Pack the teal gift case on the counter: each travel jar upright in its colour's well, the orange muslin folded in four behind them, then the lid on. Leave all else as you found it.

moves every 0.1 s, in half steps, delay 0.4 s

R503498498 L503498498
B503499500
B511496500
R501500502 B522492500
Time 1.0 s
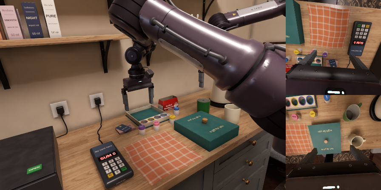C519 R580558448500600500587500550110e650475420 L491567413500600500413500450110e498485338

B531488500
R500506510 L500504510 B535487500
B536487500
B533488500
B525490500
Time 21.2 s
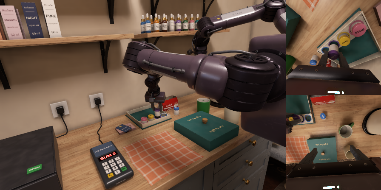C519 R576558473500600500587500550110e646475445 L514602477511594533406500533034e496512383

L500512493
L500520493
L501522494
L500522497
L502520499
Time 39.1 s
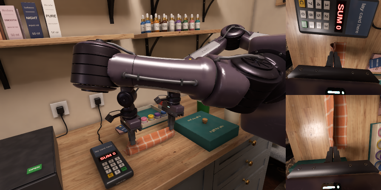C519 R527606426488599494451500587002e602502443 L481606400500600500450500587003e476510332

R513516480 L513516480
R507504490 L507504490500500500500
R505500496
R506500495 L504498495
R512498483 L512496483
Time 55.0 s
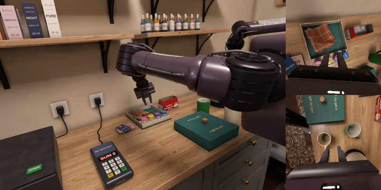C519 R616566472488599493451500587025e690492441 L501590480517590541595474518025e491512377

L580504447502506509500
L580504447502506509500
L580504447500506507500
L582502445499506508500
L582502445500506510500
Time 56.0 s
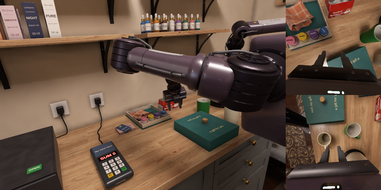C519 R616566472488599493451500587025e690492441 L540591456508591542599488508050e488508372

L575502450499506508500
L558502461500504507500
L538502471501504504500
L518500484
hold
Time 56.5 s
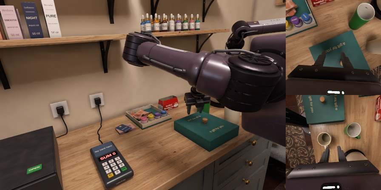C519 R616566472488599493451500587025e690492441 L562593442503591542600496502050e498505382

hold
hold
L500512497
L502524496
L500532497500498500500
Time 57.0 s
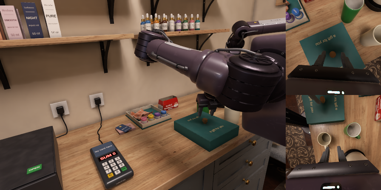C519 R616566472488599493451500587025e690492441 L572593436500590543600500499050e505504389

L499532498
L498528497
L499520496500500500460
L502512496500500500460
L500506497500500500460
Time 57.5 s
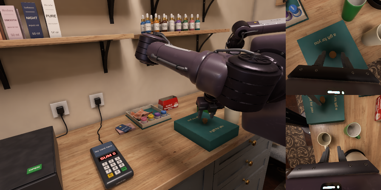C519 R616566472488599493451500587025e690492441 L572598436500591542600500500050e506506390

hold
L499498498502500499460
L500498497502500499473
hold
hold
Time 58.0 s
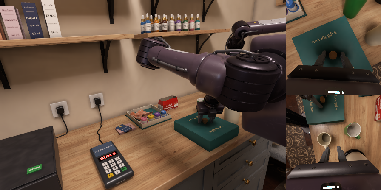C519 R616566472488599493451500587025e690492441 L572603436500591542600500500042e506510391

hold
L499478498e498480494
L499454498e497470490
L491428502e489460478
L482412509
L464412525
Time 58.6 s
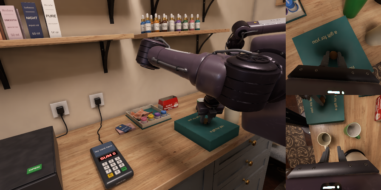C519 R616566472488599493451500587025e690492441 L572604436500591542600500500025e506510391

L443430538
L429454552
L419476559
L416492561
L416498561e482510483
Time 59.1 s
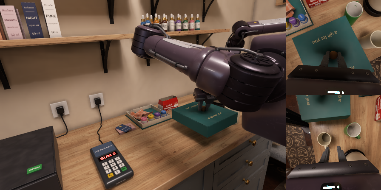C519 R616566471488599493451500587025e690492441 L567585439500591542600500500025e502499384

L418498560e489506488
L418496557
L416498559
L415498560
L415498560
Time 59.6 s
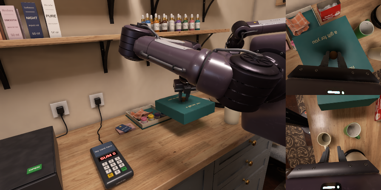C519 R616566472488599493451500587025e690492441 L546579456501591542600499500025e494500376

L418496560
L419496559
L420500556
L427512553
L437526546501500502500
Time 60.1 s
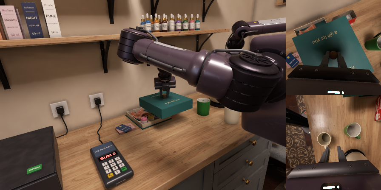C519 R616566472488599493451500587025e690492441 L523579473501591542600499500025e493502376

L456544531
L474552515
L490550503
L496538498
L501520494
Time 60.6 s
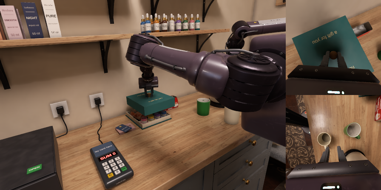C519 R616566472488599493451500587025e690492441 L502582489501591542600499499025e499507385

L501504494
hold
hold
hold
hold
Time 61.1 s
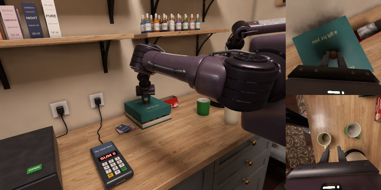C519 R616566472488599493451500587025e690492441 L498593492500591542600500500025e501514388

hold
L501498494
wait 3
L499500496
L498504494
L498508494
L498508494
L499508496
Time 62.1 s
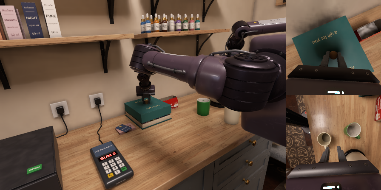C519 R616566472488599493451500587025e690492441 L499594492500591542600500500025e501514388

L499508496
L499510496
L499512496
L500512497501500502500
L500508497
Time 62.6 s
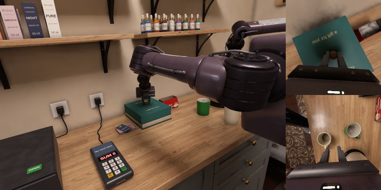C519 R616566472488599493451500587025e690492441 L498596491500591542600500500025e501515388

L499508496
L499508496
L501508494
L499508496
L499510496
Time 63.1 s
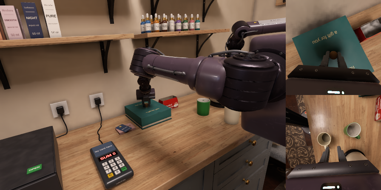C519 R616566472488599493451500587025e690492441 L498599492500590543600500500025e500517388

L499510496
L499506496
hold
hold
L499504496499500498526
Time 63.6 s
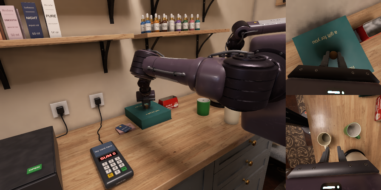C519 R616566472488599493451500587025e690492441 L498602491500590543600500500025e501519388

hold
hold
L499502496
hold
L499496496
L501478494
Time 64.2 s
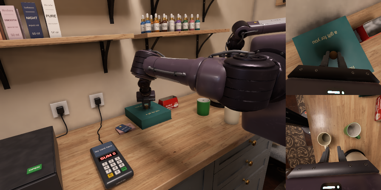C519 R616566471488599493451500587025e690492441 L498602492500590543600500500025e501519389

L503458490
L505446464e477464473
L508444434e457454447
L511454412
L513464402
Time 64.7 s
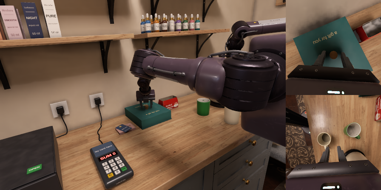C519 R616566472488599493451500587025e690492441 L498600491500591542600500500051e501518388

L515470401
L515472404
L513478425
L508484448
L504492472
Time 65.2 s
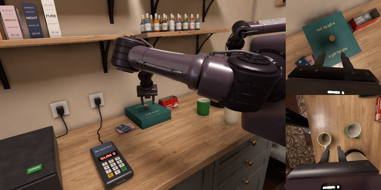C519 R616566471488599493451500587025e690492441 L501587471500590543600500500051e488508372

hold
hold
hold
hold
hold
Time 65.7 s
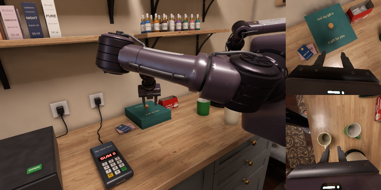C519 R616566471488599493451500587025e690492441 L503583457500590543600500500051e482506357

hold
hold
hold
hold
hold
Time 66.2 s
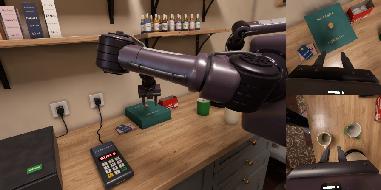C519 R616566471488599493451500587025e690492441 L503583457501591542600499500051e482505357

hold
hold
hold
hold
hold
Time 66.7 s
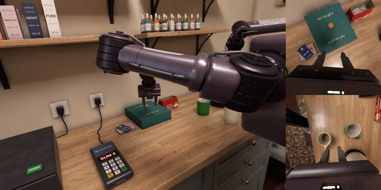C519 R616566471488599493451500587025e690492441 L503583457501591542600499500051e482506357

hold
hold
hold
hold
hold
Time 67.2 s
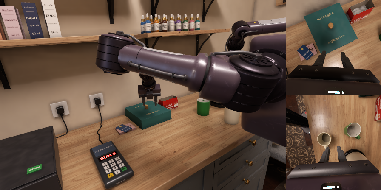C519 R616566471488599493451500587025e690492441 L503583457501591542600499500051e482506357

done
